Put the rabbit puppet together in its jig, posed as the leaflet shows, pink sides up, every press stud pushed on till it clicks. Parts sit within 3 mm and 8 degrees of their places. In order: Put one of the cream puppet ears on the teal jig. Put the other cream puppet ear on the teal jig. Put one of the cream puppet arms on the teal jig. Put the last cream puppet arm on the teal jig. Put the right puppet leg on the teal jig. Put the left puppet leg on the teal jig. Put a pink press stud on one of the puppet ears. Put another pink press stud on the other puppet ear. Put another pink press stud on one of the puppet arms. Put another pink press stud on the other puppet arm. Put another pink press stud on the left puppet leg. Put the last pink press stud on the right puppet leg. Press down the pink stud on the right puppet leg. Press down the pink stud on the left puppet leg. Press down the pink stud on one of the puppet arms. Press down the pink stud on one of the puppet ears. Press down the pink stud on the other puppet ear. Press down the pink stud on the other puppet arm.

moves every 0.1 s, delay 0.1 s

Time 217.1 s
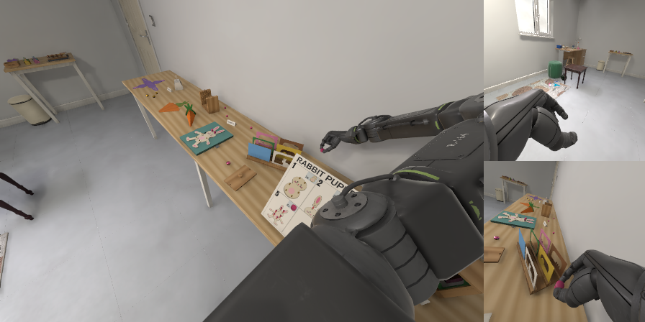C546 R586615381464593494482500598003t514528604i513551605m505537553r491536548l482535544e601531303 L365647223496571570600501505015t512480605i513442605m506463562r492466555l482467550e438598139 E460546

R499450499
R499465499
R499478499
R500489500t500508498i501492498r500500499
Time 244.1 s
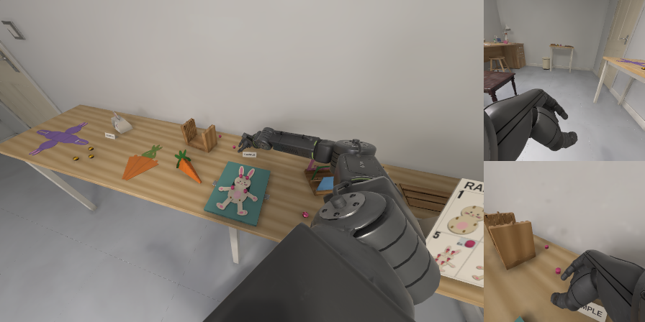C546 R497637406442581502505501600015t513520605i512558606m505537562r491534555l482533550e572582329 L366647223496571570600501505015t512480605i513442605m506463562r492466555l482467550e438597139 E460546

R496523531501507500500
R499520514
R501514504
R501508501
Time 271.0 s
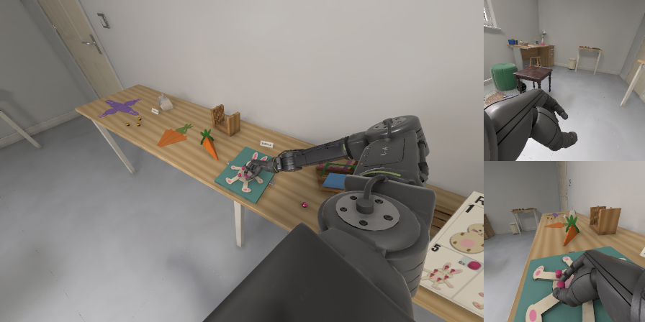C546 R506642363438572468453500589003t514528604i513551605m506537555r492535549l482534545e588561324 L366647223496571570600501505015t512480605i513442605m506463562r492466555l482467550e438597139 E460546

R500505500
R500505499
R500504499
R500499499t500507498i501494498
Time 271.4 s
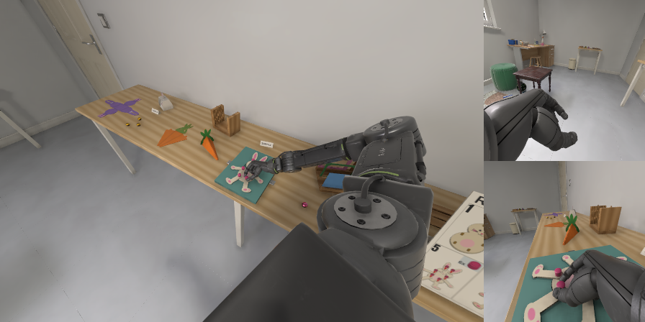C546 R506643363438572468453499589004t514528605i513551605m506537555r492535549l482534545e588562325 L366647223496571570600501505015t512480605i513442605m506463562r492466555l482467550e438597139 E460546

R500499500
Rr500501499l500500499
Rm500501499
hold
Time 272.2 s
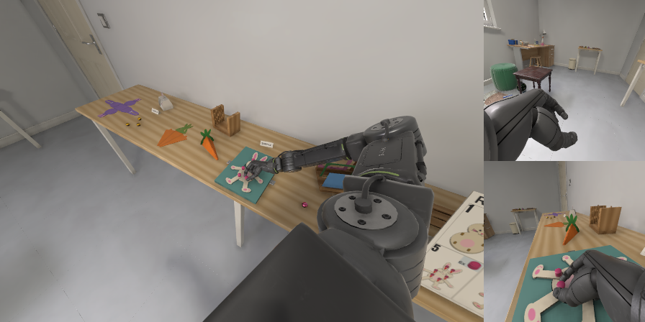C546 R506642363438572468454500589003t514528604i513551605m506538554r492536549l482534544e588562325 L366647223496571570600501505015t512480605i513442605m506463562r492466555l482467550e438597139 E460546

Rt500505499i500495499l500500501
Rm500500501r500500501
R501499500
Rm500499502
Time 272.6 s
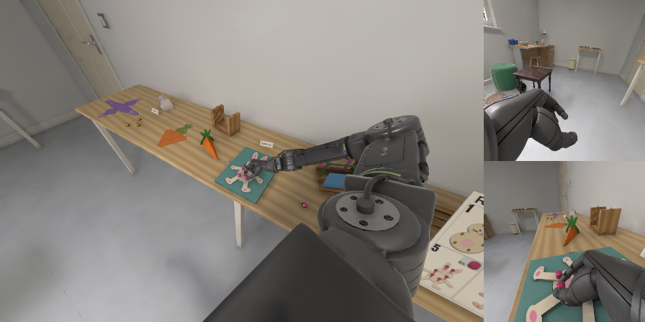C546 R506641363439572468453500589004t514528605i513552605m506538554r492536548l482534544e588561324 L366647223496571570600501505015t512480605i513442605m506463562r492466555l482467550e438597139 E460546

hold
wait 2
R500500499
R500501499
R500503499
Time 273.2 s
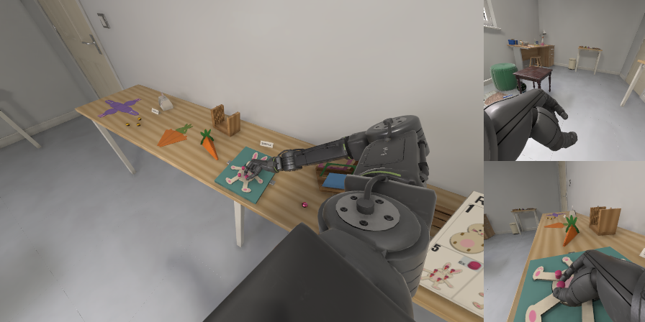C546 R506641363438572468453500589003t514528605i513552605m506537556r492536549l482534545e588561324 L366647223496571570600501505015t512480605i513442605m506463562r492466555l482467550e438597139 E460546

R500504499
R500504499
R500504499
R500504499
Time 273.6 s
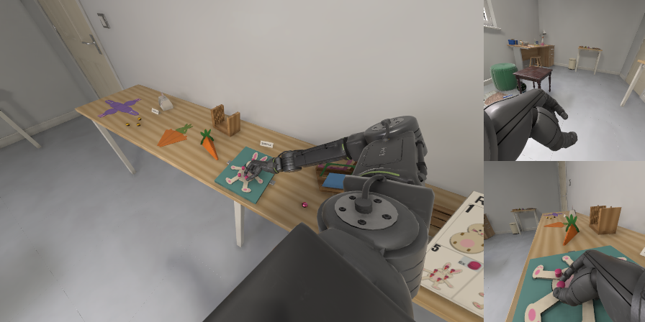C546 R506642363438572468454500589003t514528605i513552605m506537556r492536549l482534545e588562324 L366647223496571570600501505015t512480605i513442605m506463562r492466555l482467550e438597139 E460546

R500504499
R500499499t500507498i501493498
Ri501492497m500501499
R500499500t500508497i501491497r500500499l500500499
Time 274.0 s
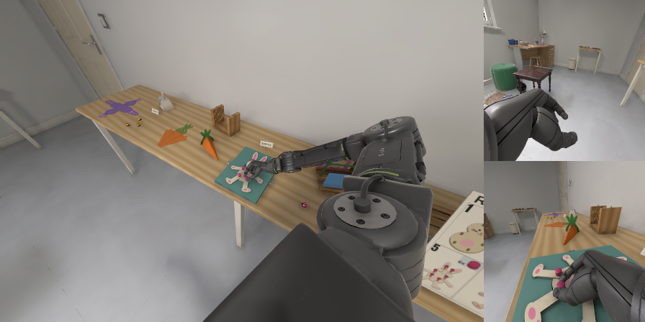C546 R506643363439572468453499588003t514528605i513551605m506537556r492536549l482534545e587562325 L366647223496571570600501505015t512480605i513442605m506463562r492466555l482467550e438597139 E460546

Rm500501498
Ri501492498
hold
hold
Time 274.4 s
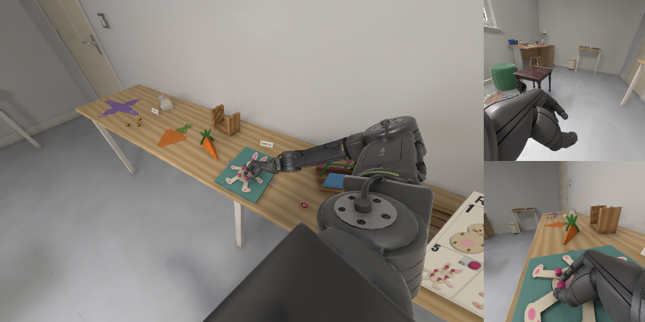C546 R506643363439572468453500588003t514528604i513551605m506538554r492536548l482534544e588562325 L366647223496571570600501505015t512480605i513442605m506463562r492466555l482467550e438597139 E460546

hold
hold
R501496499
R501494499
R500494499t500507499i501493498r500501499
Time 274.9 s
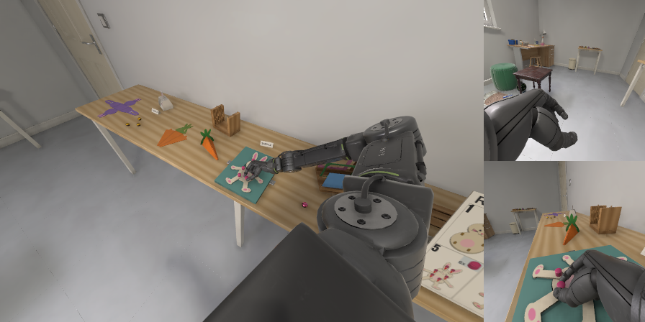C546 R506643363438572468453500589003t514528604i513551605m506538554r492536548l482534544e588562325 L366647223496571570600501505015t512480605i513442605m506463562r492466555l482467550e438597139 E460546

R500496499t501506499i501494498r499500500
Rm500499501r500500501l501500501
hold
Rt500506498m499500502
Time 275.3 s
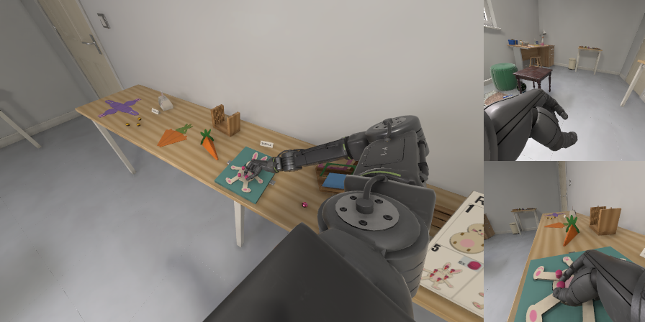C546 R506641363438572468453500589004t514528605i513551605m506538554r491536548l482534544e588561324 L366647223496571570600501505015t512480605i513442605m506463562r492466555l482467550e438597139 E460546

hold
hold
R500499500
R499500501
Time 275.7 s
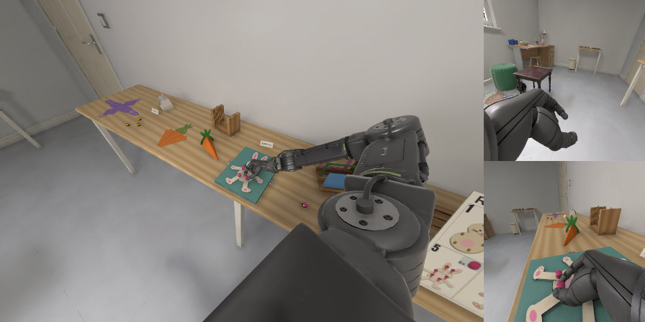C546 R506641363438572468453500589004t514528605i513551605m505537556r492536549l482534545e588561324 L366647223496571570600501505015t512480605i513442605m506463562r492466555l482467550e438597139 E460546

R498501501
R499503501
R499504500
R500504500
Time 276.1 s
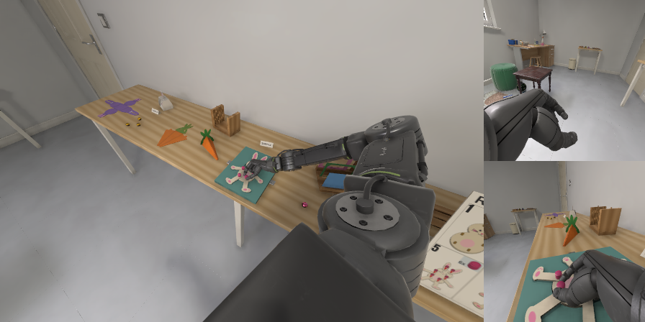C546 R505642363438572468453500589004t514528605i513551605m505537556r492536549l482534545e588562325 L366647223496571570600501505015t512480605i513442605m506463562r492466555l482467550e438597139 E460546

R500504499
R501504499
R501504499t500507498r500499501
R500499500t500508498i501492498
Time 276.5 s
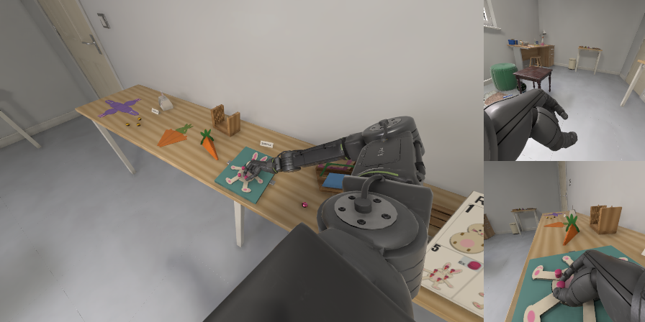C546 R505643363438572468453500589003t514528604i513551605m505537556r492536549l482534545e587562325 L366647223496571570600501505015t512480605i513442605m506463562r492466555l482467550e438597139 E460546

Rm500500499r500500499
Ri501491497m500500498l500500499
hold
hold
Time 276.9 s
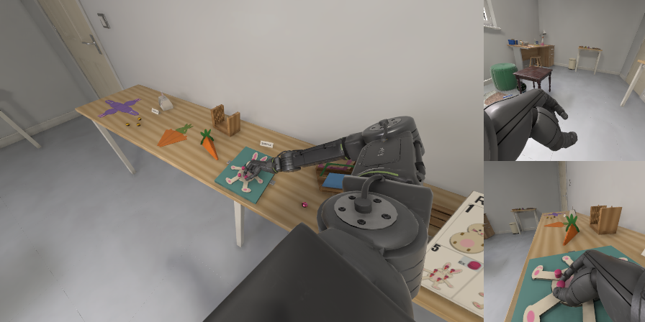C546 R505643363439572468453500589003t514529605i513551605m505537555r492535549l482534544e587562325 L366647223496571570600501505015t512480605i513442605m506463562r492466555l482467550e438597139 E460546

hold
Rt500506499i501495499
R500498499m500500501l500500501
R500495499t500506498r500500501
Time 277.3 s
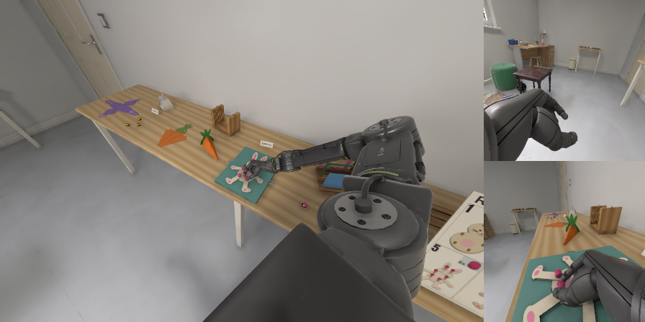C546 R505643363438572468453500589004t514528605i513551605m505537554r492535548l482534544e587562325 L366647223496571570600501505015t512480605i513442605m506463562r492466555l482467550e438597139 E460546

R500493499i501494498m500500502
hold
hold
hold
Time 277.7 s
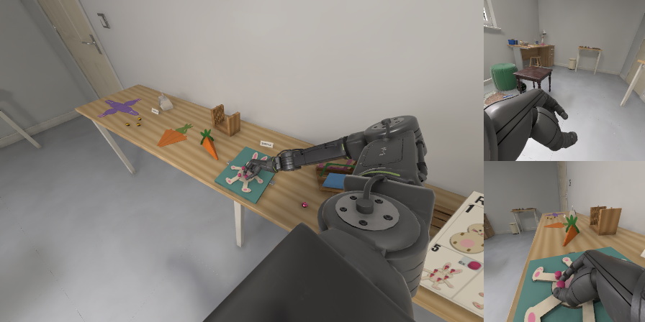C546 R505641363438572468454500589003t514528605i513551605m505537556r492535549l482534545e588562325 L366647223496571570600501505015t512480605i513442605m506463562r492466555l482467550e438597139 E460546

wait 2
R501499499
R502500497
R502501496
R502503496
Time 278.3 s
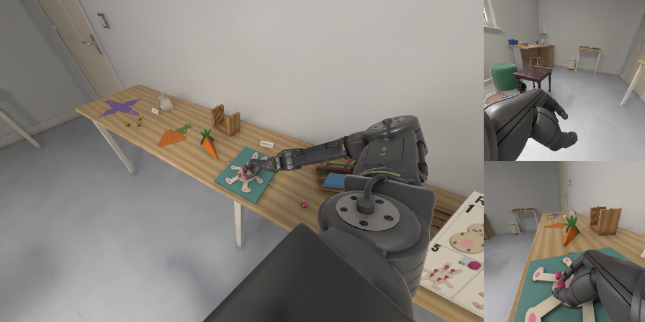C546 R505641363438572468453500589004t514528604i513551605m505537556r492535549l482534545e588561324 L366647223496571570600501505015t512480605i513442605m506463562r492466555l482467550e438597139 E460546

R501504497
R501505499
R500505499
R500504500
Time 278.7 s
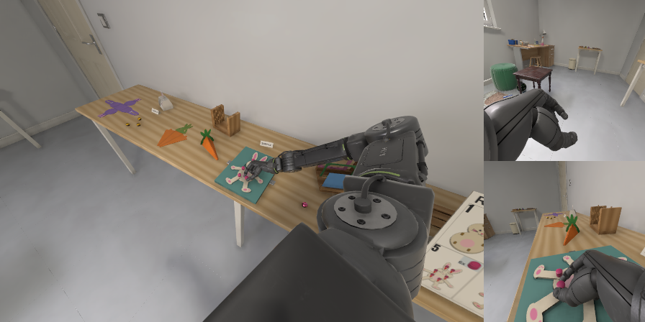C546 R506642362438572468453500588004t514528604i513551605m505537556r492535549l482534545e588562324 L366647223496571570600501505015t512480605i513442605m506463562r492466555l482467550e438597139 E460546

R500504499
R500499499t501508498i501492498
Rm500500499
Rr500500499
